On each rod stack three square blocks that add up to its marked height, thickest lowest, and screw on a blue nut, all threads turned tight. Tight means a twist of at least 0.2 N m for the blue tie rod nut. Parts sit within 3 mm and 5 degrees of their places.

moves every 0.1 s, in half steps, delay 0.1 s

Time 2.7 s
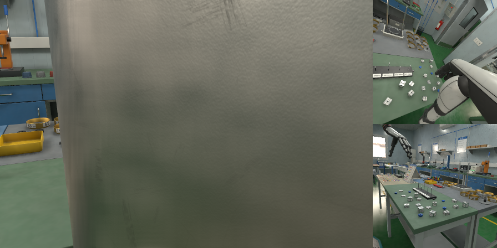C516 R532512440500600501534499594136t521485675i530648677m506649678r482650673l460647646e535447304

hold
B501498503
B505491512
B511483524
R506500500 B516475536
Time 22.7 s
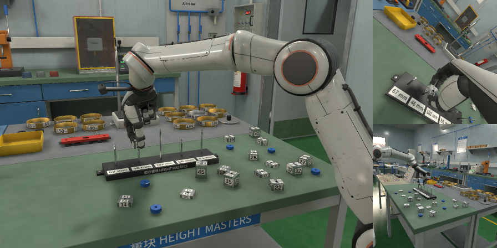C516 R461582488511599504464501593030t521540676i534591678m509591678r486561580l469559572e556514398

R504510500
R502514498
R502522498
R502536498i499491498m499489496
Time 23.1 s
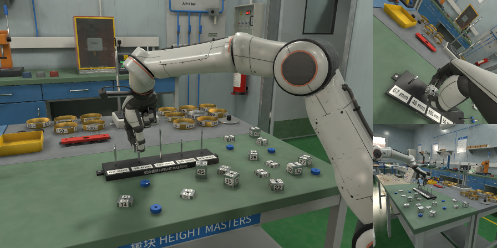C516 R462587488511599504464501593030t521540676i534591678m509591678r486561580l469559572e555514398

R502548500t501516496i499493498m499492497
R502544500t500505499i500498499m500497499
R502528500t500499500i500500499m501500500
R504510498t500499500i500501500m500501500
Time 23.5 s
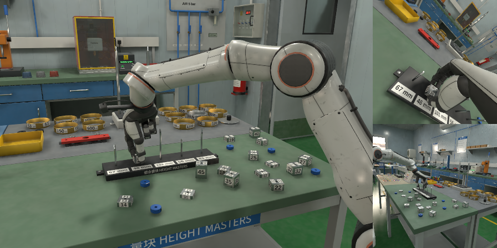C516 R461596488511599503464501593032t521538677i534592678m510591678r486561580l469559572e554515398

Rt500499500i500502500m500502500
Rt500498500i500503501m500503500
Rt500495500i500506500m500507500r500499502l500499502
Rt500492500i499509500m500509500r500500505l500499504
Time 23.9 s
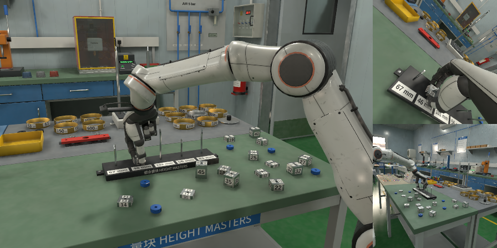C516 R462596488511599504464500593038t521536677i534595678m510596678r486561580l469559573e555515398

Rt500495500i499510500r500498505l500498504
Ri499508501r500495506l501498508
R502496498r500497506l501498506
R502488498i500503500r500498505l500501504
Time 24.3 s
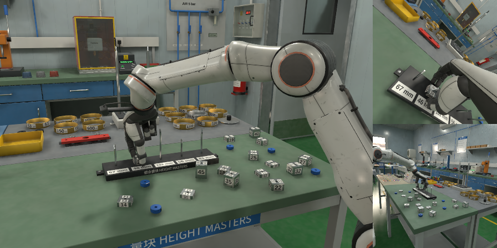C516 R462596488511599504464500593052t521531677i533604678m510602678r486556588l469556581e555515398

R502476500r500500503l501500503
R500450500i501498500r500500503
R502430500i501497500
R510410497500502500500r500501502l500499501
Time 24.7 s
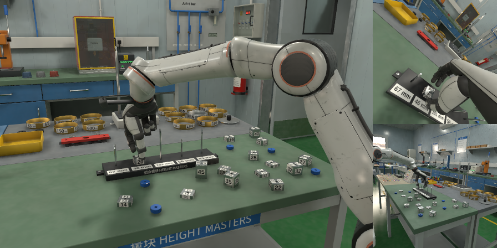C516 R461587488511599504464500593051t521531677i534604678m510602678r486556592l470556584e556514398

R521402493500504502500i500498500
R541410489500510502500
R563428482500516502500r500500501
R584448478500520504500l501500500
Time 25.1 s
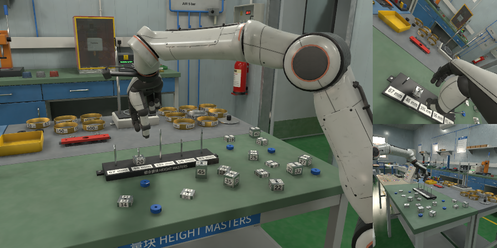C516 R470568486509600503471499596050t521531677i534602678m510603678r486557593l469555585e562510393

R596470475498524506500
R602488471498526506500
R602500471498526504500
R602516471498526504500
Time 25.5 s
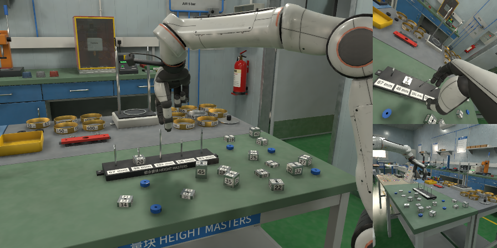C516 R488565481504600502487499599050t521531677i534602678m510603678r486557594l470555585e574504386

R596532473498524502500
R588556476498522502500
R572572481498520502500
R551580486498514500500
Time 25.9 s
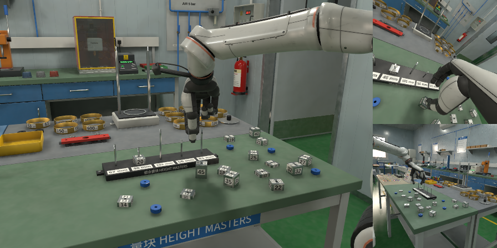C516 R508576475500600500506500600050t521531677i534602678m510603678r486557594l470555585e590501375

R533572490500508498500
R516554495500504498500
R506532496
R502514498
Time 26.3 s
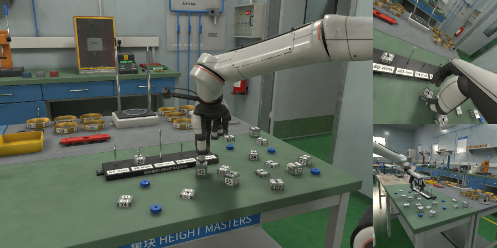C516 R512588474500600500510500600050t521531677i534602678m510603678r486557594l470555585e590501374

hold
hold
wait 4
R500500500
hold
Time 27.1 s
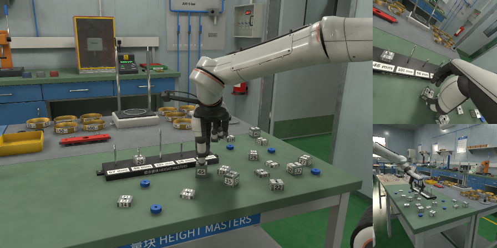C516 R512589473500600500510500600050t521531677i534602678m510603678r486557594l470555585e590501374

hold
R502498500
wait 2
R502502500
R502506500
R502514500
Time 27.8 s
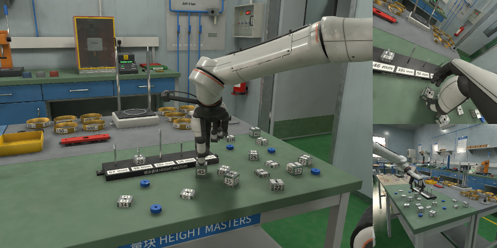C516 R512589474500600500509500600050t521531677i534602678m510603678r486557594l470555585e590501375

R502520498500498500500
R502522498
R502520500t500503500i500497500m499496500
R502514500t500508500i500491500m499491500
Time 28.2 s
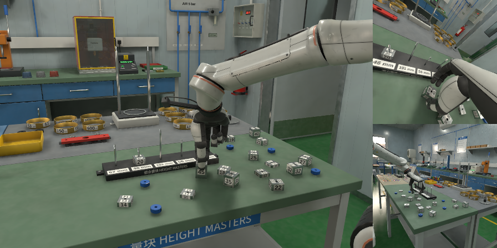C516 R512594473500600500508500600050t521531677i534602678m509602678r486557594l470555585e589501375

R502508500t500512500i500488500m500488500
R500502500t501509498i499495499m500496498r500500499l500500499
Rt500499500i500498500m500498500r499500500l501500500
Rt501509498i499494499m500494498r500500499l500500499
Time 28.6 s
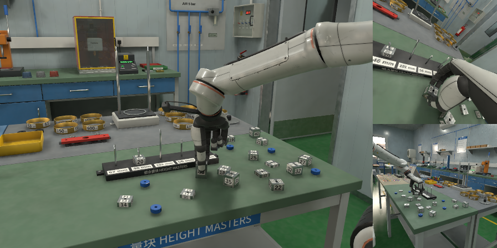C516 R512596474500600500509500600033t521539676i534593678m509593677r486557593l470555584e588501376

Rt502524494i499486497m499487496r500501496l500501497
Rt504538487i497480494m499481493r500500496l501500496
Rr500500496l501501496
R502496500t503533489i498483495m499484494r500500496l501501496
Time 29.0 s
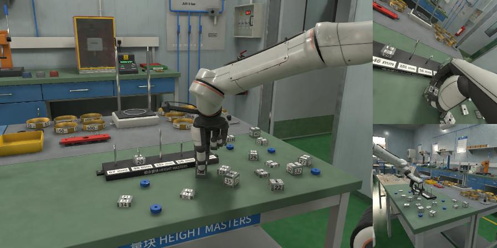C516 R512596474500600500509500600029t521541676i533591678m509591678r486557590l470556581e588501376

R500488500t503530490i498484495m500485494r500501496
R496476504500498502500t502526492i498486496m500487495r500501496l500501497
R483452513500492502500t502523494i498488497m500489496r500501496l500501497
R469432520500486500500t502520495i499489497m499490496r500501496l500501497
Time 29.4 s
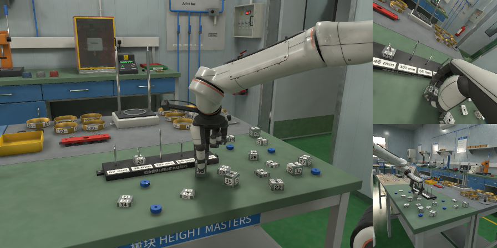C516 R511593474500600500507500600029t521540676i534591678m509591678r486558585l470558577e589501376

R454420529500482500500t502518495i499490497m499491496r499501496l500501497
R445416534500478500500t501516496i499492497m499492497r499501497l500501497
R443420538500476500500t501514497i499493498m500493498r499502498
R441422538500476502500
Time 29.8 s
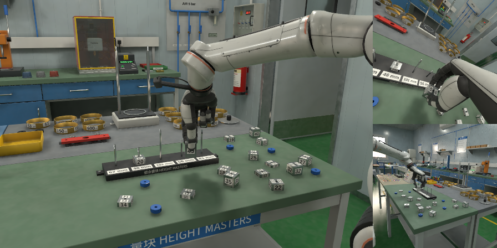C516 R501576481501600500493500600030t521540677i534591678m509591678r486559580l469559573e583502381

R437426540500476504500t501515496m500493497r500502499
R437430542502474504500t501514496
R439446542502474502500
R447464534502478502500
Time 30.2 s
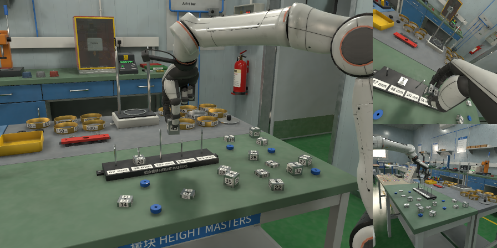C516 R487561490501600500474501596030t521540677i534591678m509591678r486561579l469559572e573506391

R462488523502484504500t502517496i498491498m499491497
R479504515502490504500t502519495i498490497m499490496
R494510506t502520495
R500508502t502519495
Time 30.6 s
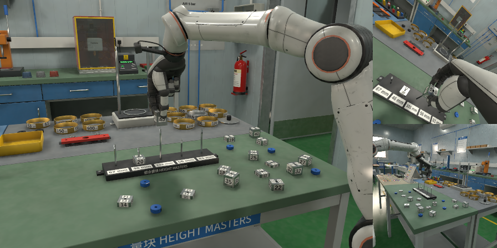C516 R479560495501600500463501593030t521540677i534591678m509591678r486561579l469559572e569508395

R504502498i499491497
R504498498
hold
Rt502520494i499490497
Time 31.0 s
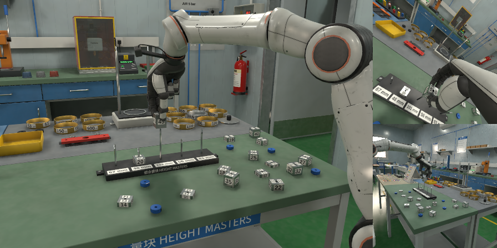C516 R479561495500600500463500593030t521540677i534591678m509591678r486561579l469559572e569508395

Rt502521494
Rm500490496
Rt502522494
hold
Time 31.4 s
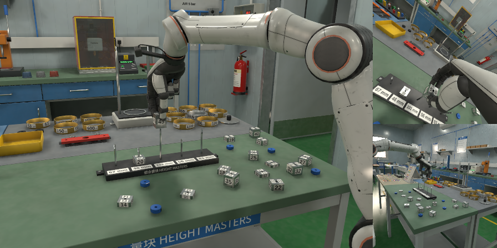C516 R479561495500600500463500593030t521540676i534591678m509591678r486561579l469559572e569508395

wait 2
Rt502521495i498490497
R504494498
hold
Rt502520494m499490496
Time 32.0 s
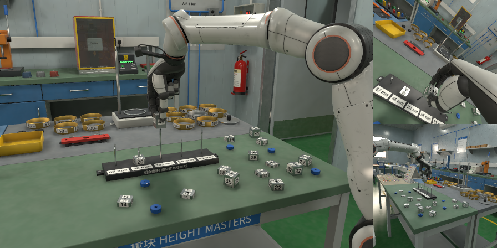C516 R479561495500600500464500593030t521540677i534591678m509591678r486561579l469559572e569508394

Rt502518495i499491497
Ri499492498m499491497
Rt502517496
R502496498t502518495i498491498
R502498498498500498500
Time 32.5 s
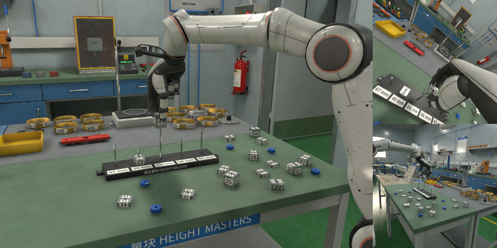C516 R479561495500600500464500593030t522540677i534591678m509591678r486561579l469559572e570508394

hold
R502498498498500498500t501516496
hold
Ri499492497
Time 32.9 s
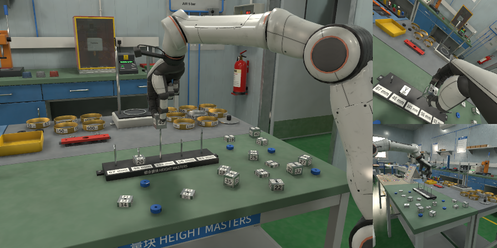C516 R479562495502600499464502593030t522540677i533591678m509591678r486561579l469559572e569508395

Rt501515496m500492496
Ri499492498
Rt501517495i499491498m500491496
Rt501521494i499490497m499490496
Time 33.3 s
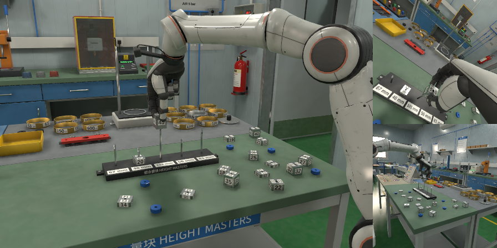C516 R479562495502600499464502593030t522539677i533591678m509590677r486561579l469559572e569508395

Rt501522494i499489497m499489496
hold
R504496500t502522494
hold
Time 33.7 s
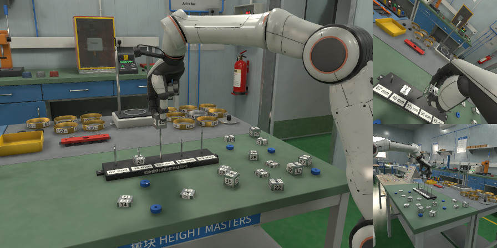C516 R479562495502600499464502593030t521540676i534591678m509591678r486561579l469559572e569508395

R504498502502498502500
R504500500
R504504500500500502500t502520495i498490497
R502506498
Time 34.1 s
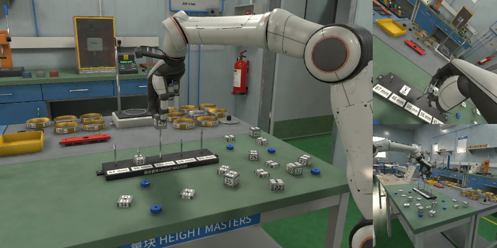C516 R479563495501600499463501593030t521540676i534591678m509591678r486561579l469559572e569508395

R502508498
R502510498
R504516500
R504534500
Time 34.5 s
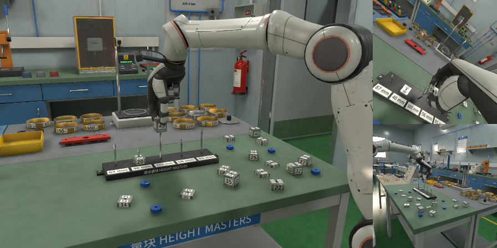C516 R479565495501600499463501593030t522540677i533591678m509590678r486561579l469559572e569508395

R502550498
R502562498t501519495i499491497m500491496
R504566498
R504562498
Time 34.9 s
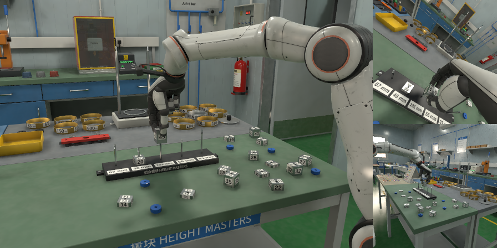C516 R479578495501600499463501593030t522539677i534591678m509590678r486561579l469559572e569508395

R504556498t500515496i499493498m499493497
R502540500t500505499i500498499m500497499
R502524500t500499500i500501500m500501500
R502508500t500499500i500501500m500501500
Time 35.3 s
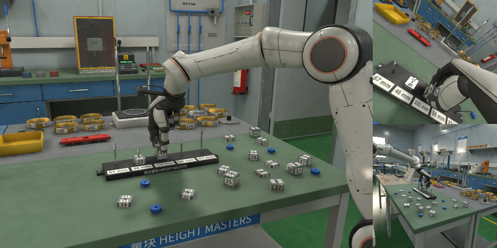C516 R479589495501600499463501593031t522539677i534591678m509591678r486561579l469559572e568508396

R504500498t500499500i500502500m500502500
Rt500498500i500503500m500502500
Rt500495500i500506500m500507500r500499502l500499502
Rt500492499i500509500m500509500r500496505
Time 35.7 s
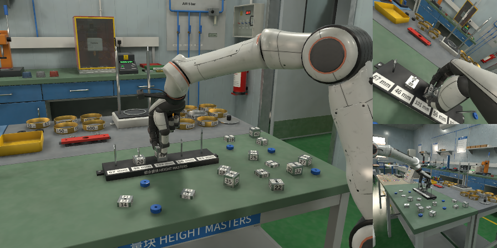C516 R479590495501600499463501593035t522536677i534593678m509593678r486561579l469559572e568508396

Rt500495500r500497508l501497507
Rt500498500m500504500r500499505l501499504
R502496498r500500503l502497505
R504486498t500501500r500500503l501498504
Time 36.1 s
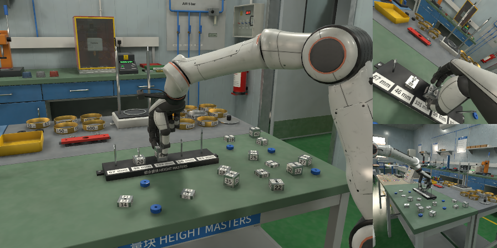C516 R479591495501600499463501593051t521530677i534602678m509602678r486558587l469557578e568508396

R510472499l501498504
R530448500500498500500r500500503
R550432502500494500500r500500503l500501502
R574428501502492500500r500500503
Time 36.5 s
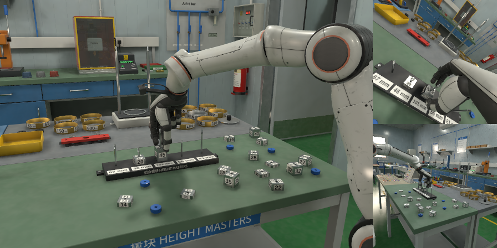C516 R483583495501600500462501592050t521531677i534602678m509602678r486557591l470554582e573506393

R590442500502492498500r500500503l500501502
R602462499500492498500
R606482500500490498500
R610494502500490496500
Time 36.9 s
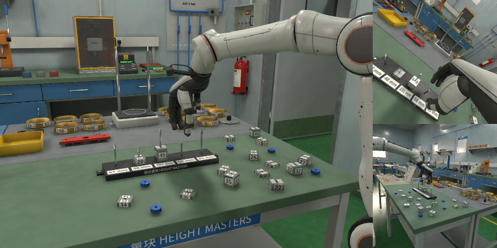C516 R503573495501600501456500590050t521531677i534602678m509602678r486557594l470555585e585502384

R610496502500490496500
R610498502500490496500
R608498502500490498500
R608498500500490498500
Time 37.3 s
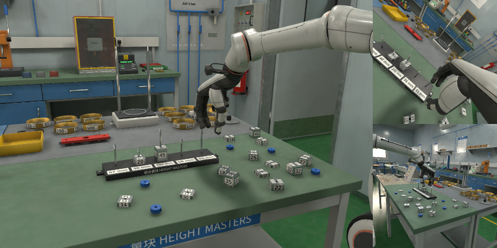C516 R527572496503600503448499586050t521531677i534602678m509602678r486557594l470555585e592501375

R608498500500492496500
R608498502500492496500
R608500502500490496500
R606500502500490496500
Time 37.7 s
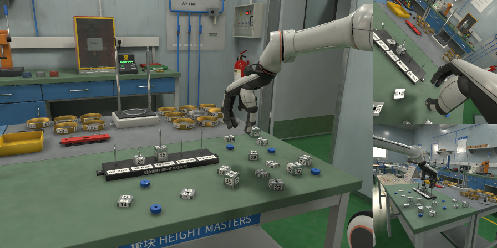C516 R550572496504600504442499582050t521531677i534602678m509602678r486557594l470555585e594501369

R610498502500490496500
R608500502500490496500
R608502502500490496500
R608508502500492496500
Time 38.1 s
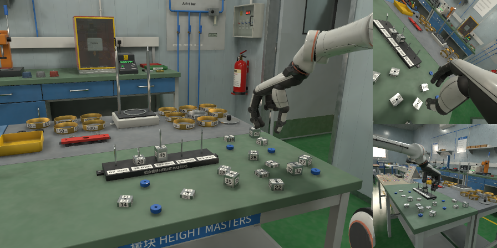C516 R574572496505600506436498577050t521531677i534602678m509602678r486557594l470555585e593501368

R604516501500492496500
R598540501498492496500
R582560500498492496500
R560576500498494496500
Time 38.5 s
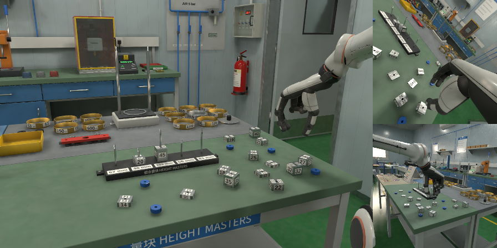C516 R596578496506600508431499572050t521531677i534602678m509602678r486557594l470555585e594501373

R536576499
R516558499
R504534498
R498516498
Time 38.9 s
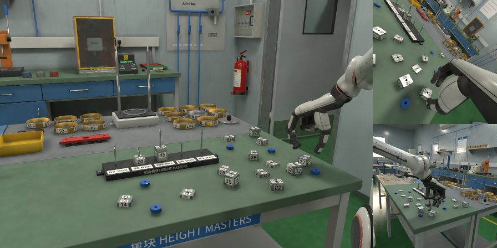C516 R603592496507600507430500571050t521531677i534602678m509602678r486557594l470555585e596501378

hold
R500498500
hold
hold
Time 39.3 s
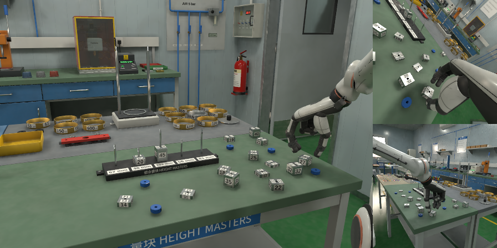C516 R602593496507599507430500571050t521531677i534602678m509602678r486557594l470555585e596501378

hold
hold
hold
R498500500
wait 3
R498502500
R498506500
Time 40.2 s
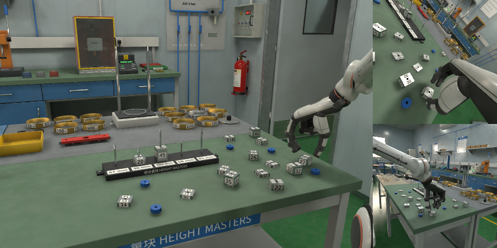C516 R602593497507599507430500571050t521531677i534602678m509602678r486557594l470555585e596501378

R498514498500498500500
R498520498
R500524500
R500522500t500503500i500498500m500498500
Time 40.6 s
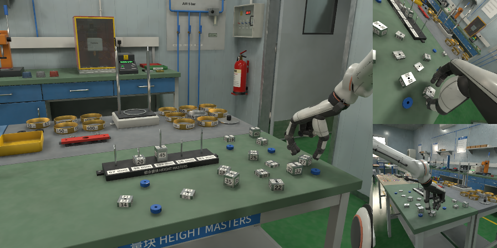C516 R602596496507599507429500570050t521531677i534602678m509602678r486557594l470555585e596501379

R500516498t500508500i500493500m500492500
R500508498t500512500i500489500m500488500
R500504500t500501500i499500500m499500500
Rt501509498i499496499m500497499r500500498l501500498
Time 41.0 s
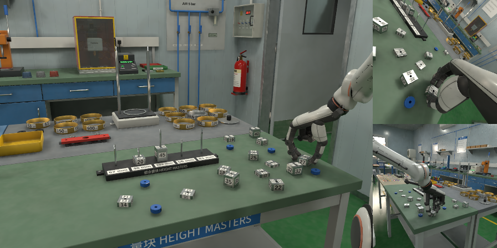C516 R602600497507599507429500570036t521538677i534595678m509595678r486557594l470555585e596501380

Rt502523493i499491497m500491496r500500496l501500496
Rt503537487i498481495m500482493r500500496
Rt503535487i498482495m499483493r500500496l501501496
Ri498482495r500500496l501501496
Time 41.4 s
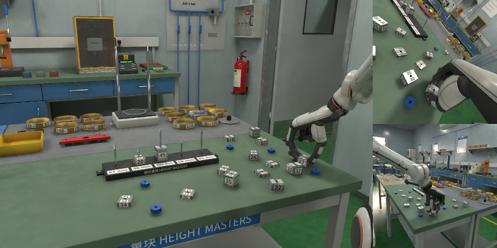C516 R602601497507599507429500570029t522543675i533594677m509594677r486557590l470555581e596501380

R498496498m499483494r500500496
R490486499r500501496l500501497
R476474500502502500500m499482493r500501496l500501497
R456452501502506500500
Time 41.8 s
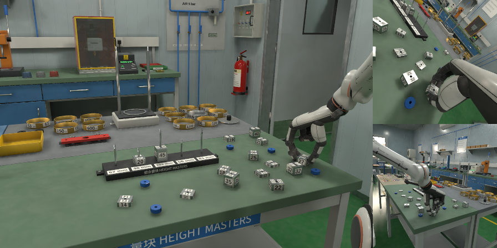C516 R600599497507599507429500571029t522543675i534593677m509593677r486557585l470557576e596501378

R438434502500508500500m499483493r499501496l500501497
R426422503500508498500t504533488
R424422503500508500500
R424424503500508502500t503532489r500502499l500501499
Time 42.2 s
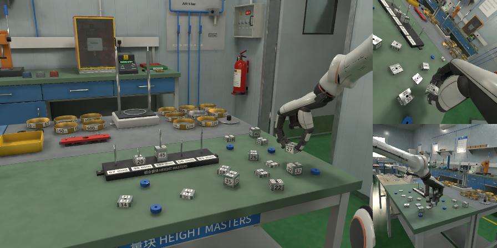C516 R586585497509599507433501575029t522543675i534593677m509593677r486558581l469558573e594501371

R420426502500508502500
R414440502500510500500
R406450503502510500500t503531489i498484495m499484494r499502499
R402468503502510502500
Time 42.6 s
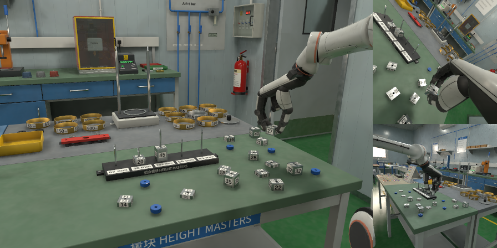C516 R571572498509599506438501579029t522543676i534593677m509593677r486560580l469559572e594501369

R398484503500510502500
R395494505500512502500m499485494
R396498503502512502500
R396498503502512502500
